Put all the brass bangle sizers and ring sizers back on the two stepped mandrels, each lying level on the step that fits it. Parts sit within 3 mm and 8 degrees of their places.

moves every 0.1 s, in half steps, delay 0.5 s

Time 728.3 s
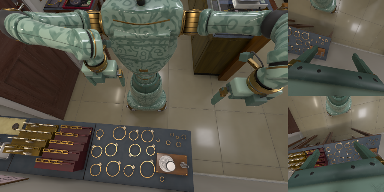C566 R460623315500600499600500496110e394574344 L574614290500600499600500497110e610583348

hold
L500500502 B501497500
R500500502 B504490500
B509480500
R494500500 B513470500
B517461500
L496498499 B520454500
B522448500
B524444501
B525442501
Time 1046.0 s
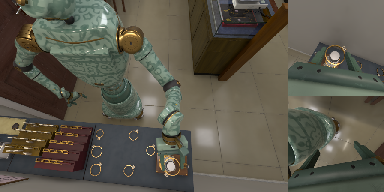C566 R343782359523597508414524456110e303666376 L525652234508564424401500490063e533663331

L498514500
L498532499
L500556498
L500572500e488532532
L500572502e483532531
L500562502e486526526
L500548502
L500538500
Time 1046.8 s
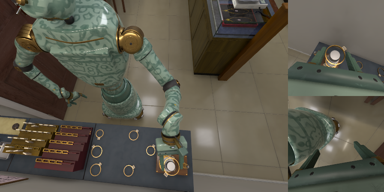C566 R343782359523597508414524456110e303666376 L524655234508564424401500490063e532665332

L500528500
L499524502
L500518502
L500514500
L500506500
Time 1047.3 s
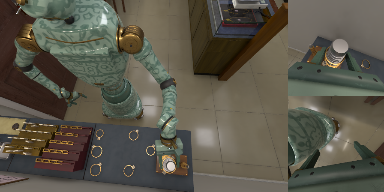C566 R343782359523597508414524456110e303666376 L525673234507564424400500490063e529672340

hold
hold
hold
hold
L500500500500500500510
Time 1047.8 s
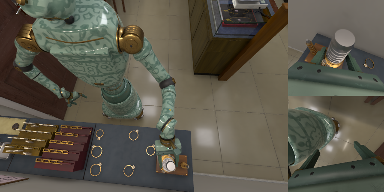C566 R343782359523597508414524456110e303665376 L524679234508564424400500490063e529673342

L500500500500500500508
hold
hold
hold
hold
L500494515
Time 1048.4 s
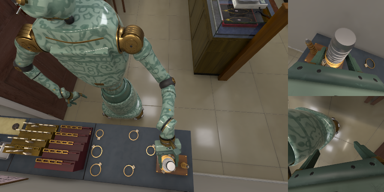C566 R343782359523597508414524456110e303665376 L524679234508564424400500490068e529673342

L495490530e503506522
L481484548e502510531
L461480557500502500500e500512531
L432482548e485516514
L409486531500502502500e465522492
L395490516502504501500e450524475
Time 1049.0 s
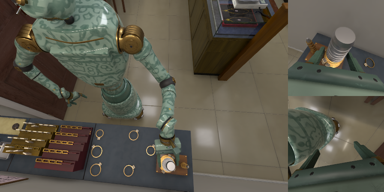C566 R343782359523597508414524456110e303665376 L524679236508564424401500490071e529673343

L390492507502504500500e442522467
L391496503500506500500e438520466
L391500503500506500500e437520471
L391506501500508500500e435518473
L391510501500510500500e439514478
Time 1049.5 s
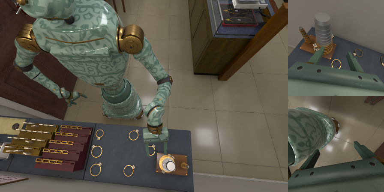C566 R343782359523597508414524456110e303665376 L508674247506564423400500492071e526678348

L393516502500512502500e445512485
L395522502500514502500e451508488
L395526502500514500500e456506489
L395530502500516500500e459504492
L396532504500516502500
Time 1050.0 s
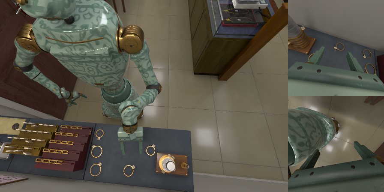C566 R343782359523597508414524456110e303665376 L478675247502564423400500497071e509683340

L400534505499516502500
L408538505498516500500
L420538504500516500500
L439538503500512500500
L459536502500508502500
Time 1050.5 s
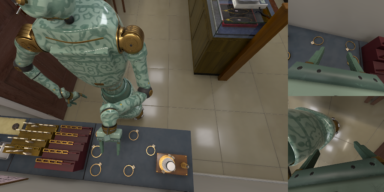C566 R342782359523597508414524456110e303665376 L450682247493565424400500510071e496685336

L480528501
L494518500
L500510502
hold
hold
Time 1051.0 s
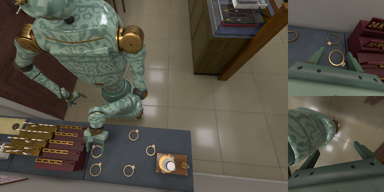C566 R343782359523597508414524456110e303665376 L429692248483564425402501522071e488685333

hold
hold
L500506500
L500514500
L500520500
L500522500
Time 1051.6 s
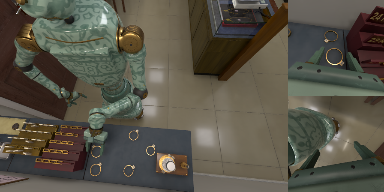C566 R343782359523597508414524456110e303665376 L427695248482564425403500523071e488685334

L500518500
L500512500
L500506502
L500502502
L500500500
L500500500500500500494
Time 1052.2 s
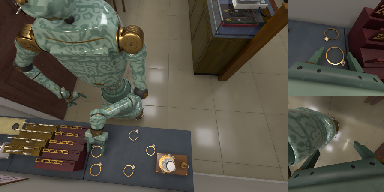C566 R343782359523597508414524456110e303665376 L427699248482564425403500523071e489685334

hold
hold
L500498500500500500494
hold
L500498500500500500494
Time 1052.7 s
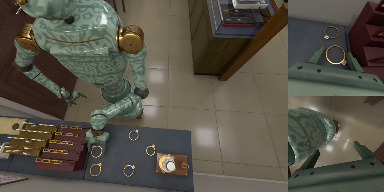C566 R343782359523597508414524456110e303665376 L427701248482564425403500523071e490685335

hold
hold
hold
hold
L502484501e494502501
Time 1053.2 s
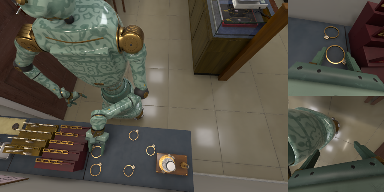C566 R343782359523597508414524456110e303665376 L427701248482564426403500523060e490685335

L510468499500498500500e494502500
L534450496500496500500e503500497
L560434491500492500500
L578430489500490500500
L587434486500490498500
L593436485500490498500
L593438485500490500500
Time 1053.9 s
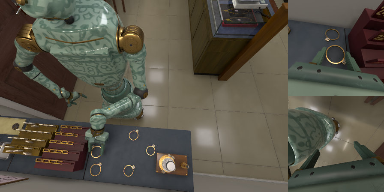C566 R343782359523597508414524456110e303665376 L428697248483564425403500522060e489685335

L594438487500490500500e530486488
L594440487500492500500e528486487
L594440487500492498500e531482484
L593442485500490498500e532478481
L595444484500490500500e534476479
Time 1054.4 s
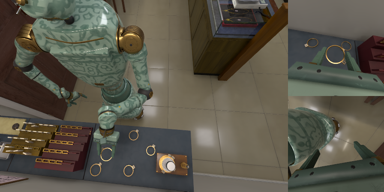C566 R343782359523597508414524456110e303666376 L448681245488564424401500515060e496684332

L596446486500490500500e536474480
L597446486500488500500e536472480
L599450485500488500500e539470482
L602458487500488498500e541472490
L604468486500488498500e540474496
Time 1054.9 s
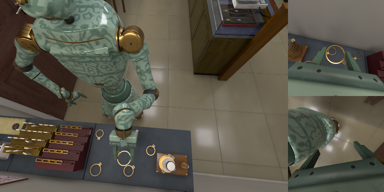C566 R343782359523597508414524456110e303665376 L476663241495564423400500506060e505679328

L600482487500488500500e538480505
L592496487500490500500e536486512
L576506489e529492515
L558512492
L536512495
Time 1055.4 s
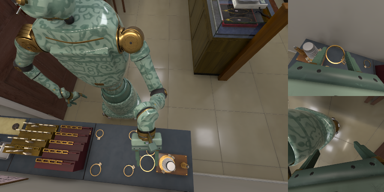C566 R343782359523597508414524456110e303666376 L502650237503564423400500496060e515671324

L520510499
L508506500
hold
L500500500500498500500
hold
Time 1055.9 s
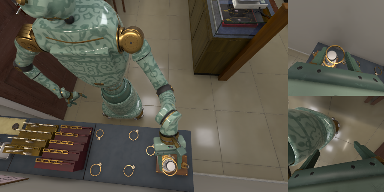C566 R343782359523597508414524456110e303665376 L523651235507565424400500491060e524668327

L499498502
hold
hold
hold
L499512502
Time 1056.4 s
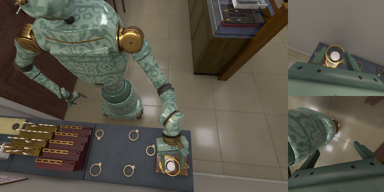C566 R343782359523597508414524456110e303665376 L525652234508564424401500490060e525668328

L497528503
L499548502e490526527
L499562502e488530532
L500562502e490528534
L500554500
L500542500
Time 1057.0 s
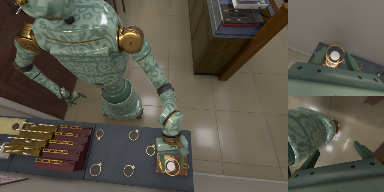C566 R343782359523597508414524456110e303665376 L525653235508565424401500490060e525668329

L498532500
L500526502
L500522502
L500516502
L500510500
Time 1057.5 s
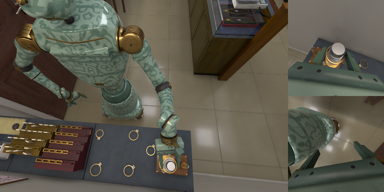C566 R343782359523597508414524456110e303665376 L524668235508565424401500490060e523675336

L500506500
hold
hold
hold
hold
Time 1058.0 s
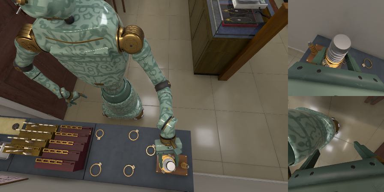C566 R343782359523597508414524456110e303665376 L524675235508564424401500490060e522676339

L500500502500500500510
L500500502500500500508
hold
L500498500
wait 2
L497490513e498506507
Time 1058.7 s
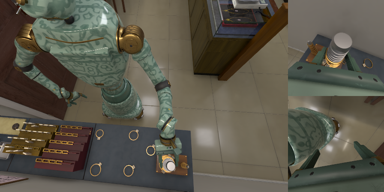C566 R343782359523597508414524456110e303665376 L524676235508564424401500490060e522677340

L495480528e499506513
L485472545500502500500e502508522
L468468553e502508524
L440480546500506500500e487514516
L413496530500510500500e470520505
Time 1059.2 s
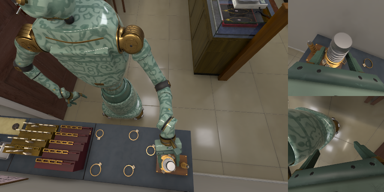C566 R343782359523597508414524456110e303665376 L524676235508565424401500490068e522677340

L396512514500510500500e458522498
L391520503500510500500e452520491
L392524497500512500500e449518486
L392524490500512502500e449514484
L393526484500510502500e448510480
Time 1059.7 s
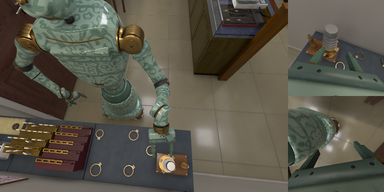C566 R343782359523597508414524456110e303665376 L514670246505564423400500493068e521679345

L396526479500510500500e447506476
L395526475500510500500e448504474
L396524471500510500500e449498470
L398524466500510500500e450494467
L398524464500512502500e450490467
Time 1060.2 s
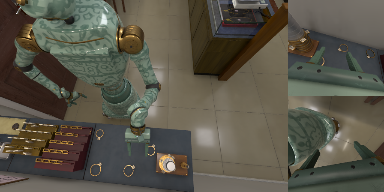C566 R343782359523597508414524456110e303665376 L485676245498564423400500503068e508684342

L400524464500512502500e452488465
L403524461498510500500e452484465
L410526463498508500500
L419528467500508502500
L438530475500506502500
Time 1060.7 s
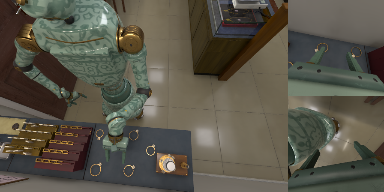C566 R343782359523597508414524456110e303665376 L457683237491564424401500512068e494685334

L458530482500504500500
L477526491
L493520496
L500512500
hold
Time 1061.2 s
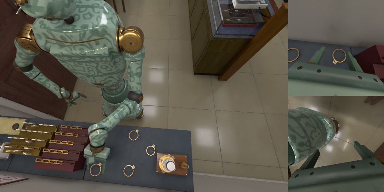C566 R342782359523597508414524456110e303665376 L433690227485564425402500520068e482680325

hold
hold
hold
hold
L500506500
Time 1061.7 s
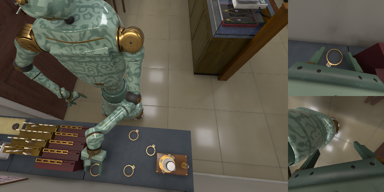C566 R343782359523597508414524456110e303665376 L429695225484564425402500521068e479679323

L500514502
L500520502
L500520500
L500516500
L498512500
L499508502
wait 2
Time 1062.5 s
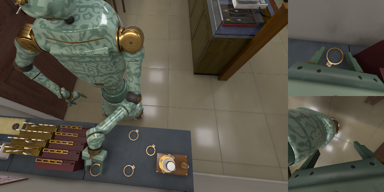C566 R343782359523597508414524456110e303665376 L429698225484565425402500521068e479679323

L500498500500502500494
hold
L502500500500500500494
hold
L500500500500500500494
